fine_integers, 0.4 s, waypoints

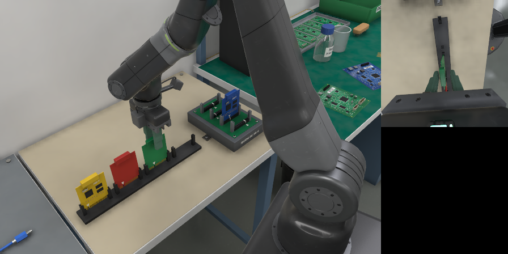R 501 -19 110, 0 0 -100, -97 26 0, 28. Camera 13 491 733, 45 -62 -64, -83 -55 -5
50101,-1919,11013,19113,-24917,-27,2770

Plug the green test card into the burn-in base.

50063,-1945,10843,19121,-24927,-15,0
